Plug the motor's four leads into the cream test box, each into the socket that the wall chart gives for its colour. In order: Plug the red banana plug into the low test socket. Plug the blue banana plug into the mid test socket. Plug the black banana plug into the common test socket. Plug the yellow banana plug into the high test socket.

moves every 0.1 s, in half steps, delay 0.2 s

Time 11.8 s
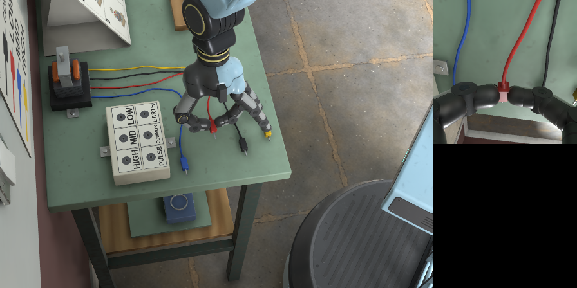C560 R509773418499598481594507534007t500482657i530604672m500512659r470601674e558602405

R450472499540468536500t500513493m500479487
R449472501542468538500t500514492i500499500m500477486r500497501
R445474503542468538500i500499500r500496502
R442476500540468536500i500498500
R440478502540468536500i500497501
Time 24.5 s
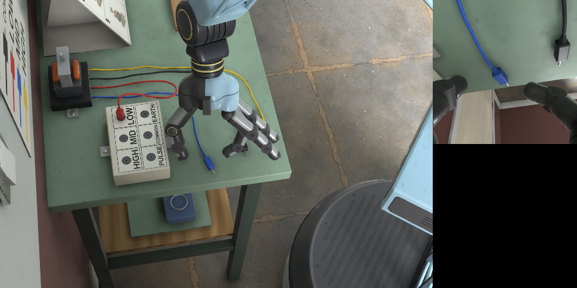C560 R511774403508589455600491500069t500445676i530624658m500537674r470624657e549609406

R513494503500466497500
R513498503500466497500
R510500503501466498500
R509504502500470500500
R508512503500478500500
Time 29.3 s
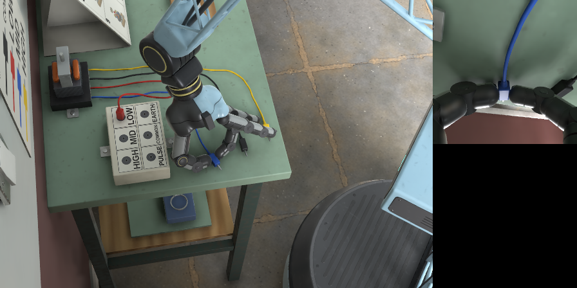C560 R512782402532589467583491555010t500482658i530621661m500514660r470622660e540619401

Rt500513492i500493505m500479486r500492506
R500498500t500514492i500492506m500478487r500492506
R500482500499502504500i500492506r500494504
R497462500500502510500i500492506r500498501
R492442501502504524500i500492505e560436491
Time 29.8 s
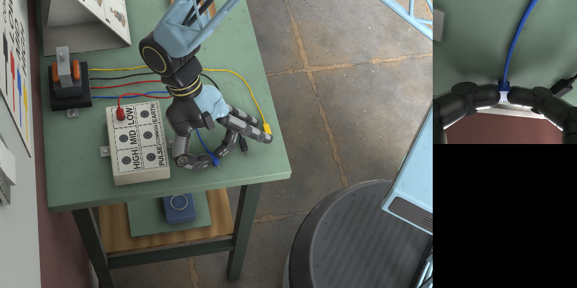C560 R512781402531589467583491554007t500483657i530614666m500512659r470608670e541618401

R484430500504508536500e585418492
R479428501510510546500i500496502r500504498
R470436502518508552500i500495503
R465446503524506554500i500494503
R460456502531504552500
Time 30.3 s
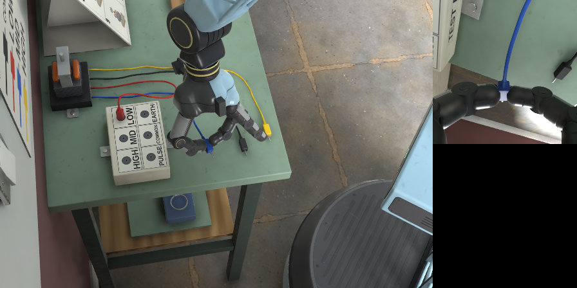C560 R506765403500596472585515550007t500483657i530605672m500512659r470606671e561599401

R459464504534504547500i500496502r500499500
R459474504538502540500i500496502
R459480504540502534500i500496502r500497501
R455484503541502532500r500495503e497502500
R449486501547502531500r500494503e475512473
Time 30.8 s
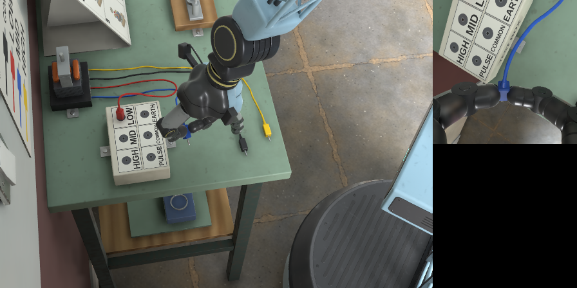C560 R496757404462593500577531555006t500483657i530597675m500512659r470605671e575590402

R443490498551502529500i500498500r500494503e454526452
R444498500554506525500e436538435
R443504501554510522500i500499500r500496502
R442508500555516517500
R442514500554522512500
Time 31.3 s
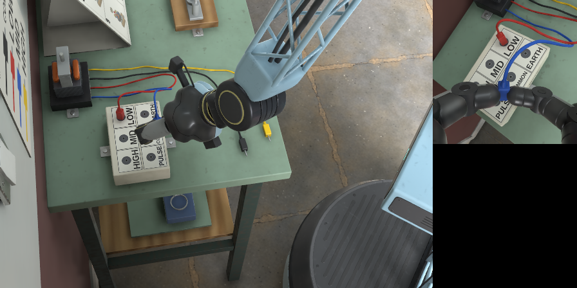C560 R482754406444574538573523565006t500483657i530594676m500512659r470598675e565597391

R444520500551528507500
R449526501545532504500
R457534500534528501500
R466540499521522499500
R481530498510514500500
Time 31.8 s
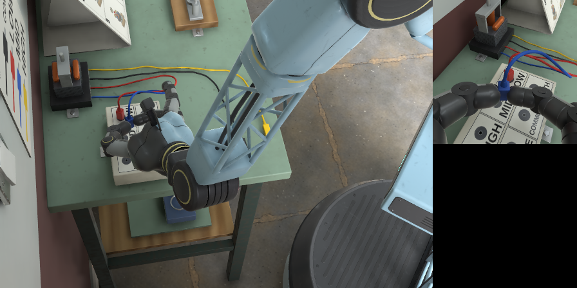C560 R470757408452550572584504554006t500483657i530595676m500512659r470596676e548613374

R493514499
hold
hold
hold
hold
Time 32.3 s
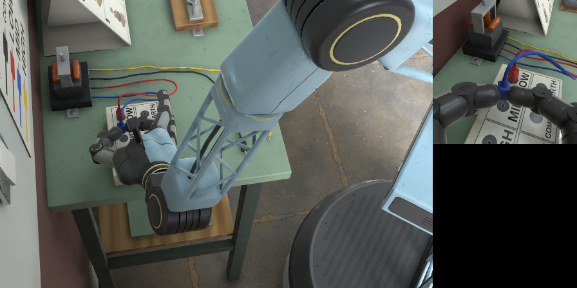C560 R467762408458545579588501547006t500483657i530595676m500512659r470596676e540625368

hold
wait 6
R500510503497500498500
R501520506497500495500
R501522506
R499516502498500499500
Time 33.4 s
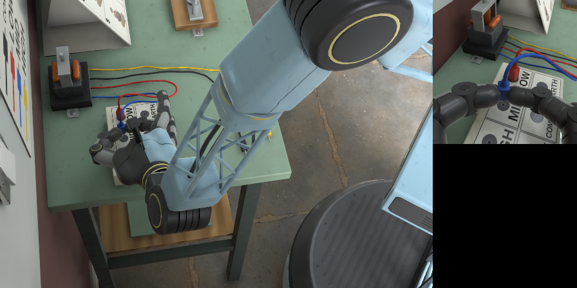C560 R467764408459547578588500547006t500483657i530595676m500512659r470596676e539625368

R501512498
R500510500
R500508500
hold
hold
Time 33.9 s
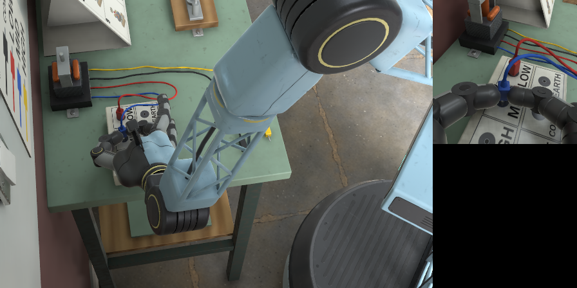C560 R467767408459548578588500547007t500483657i530595676m500512659r470596676e538627368

R500510500t500519488m500472481r500499500
R500518500t500520487m500470479
R500522500t500521486m500469478r500499500
R500522500
R499524502
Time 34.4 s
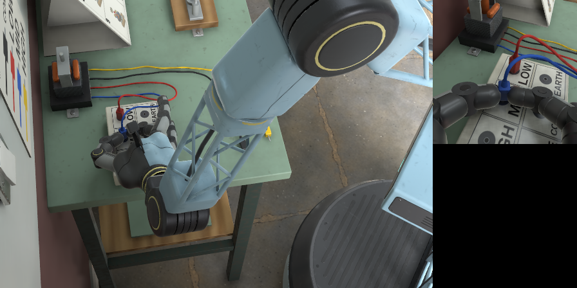C560 R467769408459548578588500547006t500483657i530595676m500513659r470595676e537628368

R499524502
R499518502t500520487m500468477
hold
hold
R500506503
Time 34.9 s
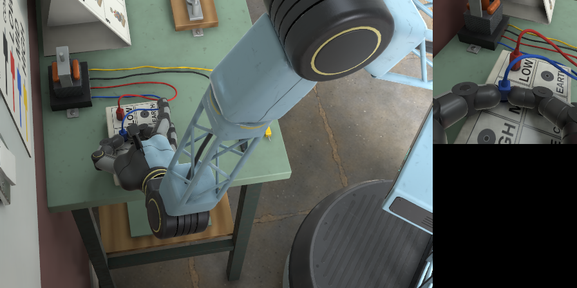C560 R467770408459548578588500547006t500483657i530595676m500513659r470595676e536630368

R502498501
R499496502
hold
hold
R499496502
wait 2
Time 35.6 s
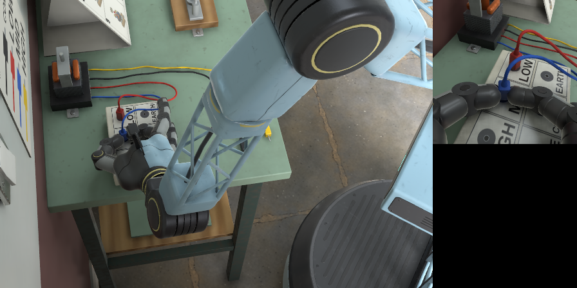C560 R467770408459548578588499547006t500483657i530595676m500513659r470595676e536629368

Rt500511494m500482490
R500496500t500500499m500499500
R506490495500498500500t500499500m500500501
R515480487497496500500m500501500
R542466482487490500500t500499499
R566460483476484499500t500499500i500502499m500502499r500502499
R573466494460484499500t500496500i500510495m500506500r500510495
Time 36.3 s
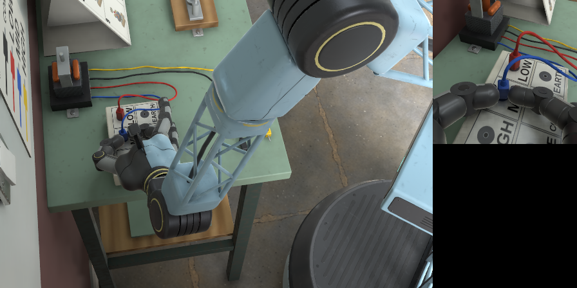C560 R469767406457549576587500549009t500481658i530595676m500513660r470595676e540624369

R567478502448486498500t500494500i500517491m500508500r500517491
R561490510442490496500t500496501i500517490r500517490
R563492514439494493500i500516489r500516489e584422588
R557496511445498493500i500513490r500514490e573438575
R550498511452502490500i500510493r500510492
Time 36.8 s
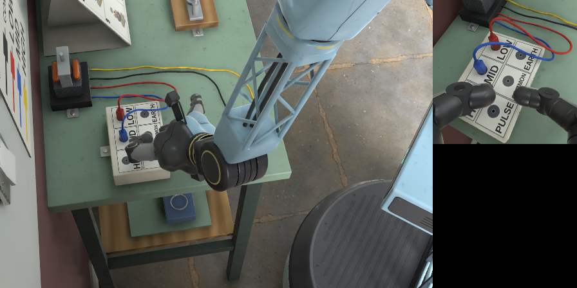C560 R484762405450570551581517555020t500477657i530609669m500520660r470610669e556604384

R541502512457502490500i500506495r500506495
R540502514459502488500i500503497
R540502514461504485500
R540502514462504483500i500503497r500501499e530486556
R546506516459506478500i500503497
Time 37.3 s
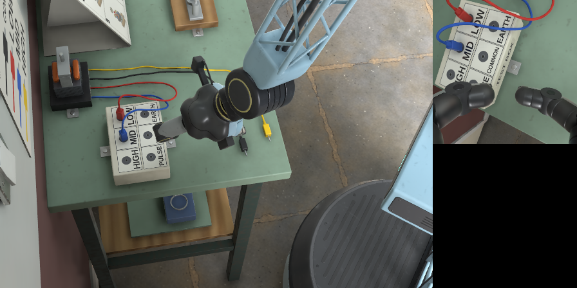C560 R496762407456588519584532545022t500476658i530621660m500522660r470624658e570594402

R556508523454508472500i500503497e514498547
R557510524451506465500
R557512524454504459500i500506494
R553516523460502454500
R554518525464498449500
